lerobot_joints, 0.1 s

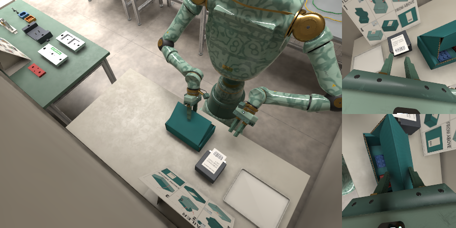R joints 36 27 -69 109 41 -82 4, 427 -37 950, 51 28 -81, 85 -3 52, 50. L joints 38 54 -84 127 8 -80 76, 410 195 985, 81 -8 -58, -41 -79 -46, 31. Torso joints 466. Base. Camera 882 246 1919, -36 -34 -87, -59 81 -8
{"right_j1.pos": 36.2, "right_j2.pos": 27.2, "right_j3.pos": -69.0, "right_j4.pos": 109.5, "right_j5.pos": 40.6, "right_j6.pos": -82.2, "right_j7.pos": 3.8, "right_grip.pos": 46, "left_j1.pos": 38.1, "left_j2.pos": 54.2, "left_j3.pos": -84.2, "left_j4.pos": 127.2, "left_j5.pos": 8.3, "left_j6.pos": -80.2, "left_j7.pos": 76.1, "left_grip.pos": 28, "t1.pos": 466.5, "forward.pos": 0.0, "left.pos": 0.0, "turn_left.pos": 0.0}

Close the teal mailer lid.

{"right_j1.pos": 30.8, "right_j2.pos": 27.7, "right_j3.pos": -72.0, "right_j4.pos": 108.9, "right_j5.pos": 21.8, "right_j6.pos": -75.1, "right_j7.pos": 5.7, "right_grip.pos": 45, "left_j1.pos": 42.8, "left_j2.pos": 56.8, "left_j3.pos": -87.4, "left_j4.pos": 127.4, "left_j5.pos": 11.1, "left_j6.pos": -77.7, "left_j7.pos": 68.0, "left_grip.pos": 28, "t1.pos": 466.5, "forward.pos": 0.1, "left.pos": 0.1, "turn_left.pos": 0.0}
